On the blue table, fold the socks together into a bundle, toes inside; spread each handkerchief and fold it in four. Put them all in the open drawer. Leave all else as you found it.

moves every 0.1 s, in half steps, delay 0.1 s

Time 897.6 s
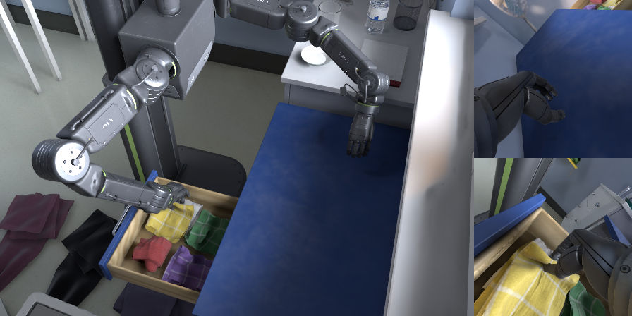C550 R444795456501600501535499594000t512526605i515538604m505539605r489538602l477574592e400691415 L579761479502600505534495594029t513482604i518440605m503440605r489439602l477438592e543703555

R500512504
R500512504
hold
hold
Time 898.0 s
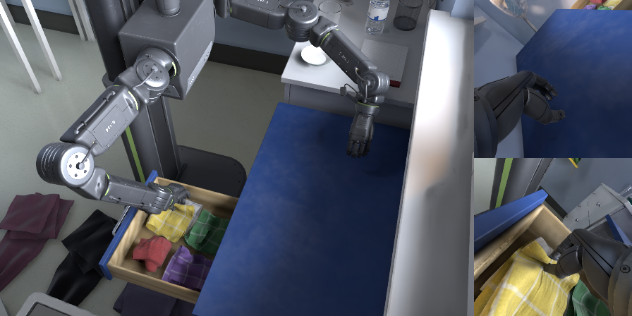C550 R444797457501600501535498594000t512526605i515538604m505539605r489538602l477574592e402693414 L579761479502600505534495594029t513482604i518440605m503440605r489439602l477438592e543703555

hold
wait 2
Rt503522492i502493497m499495497r500501500l500499500
R499498502t502512496i502502500m499504499r499507501l500494501
Rt501499499i501515502m499516501r499515500l500491500
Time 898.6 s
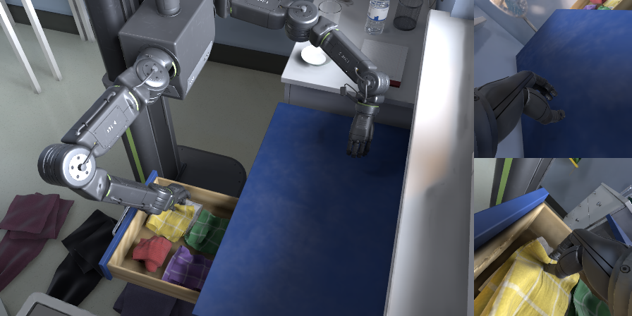C550 R444798457501600501535499594000t512527605i517538604m504539605r489539602l477573592e402693414 L579761479502600505534495594029t513482604i518440605m503440605r489439602l477438592e543703555

Rt500494500i500518502m500519501r500514500l499490500
Rt500490501i500519500m500516500r500510500l501492499
Rt500493501i500509500m500507500r500505499l500495499
Ri500503499m500501499r501505500
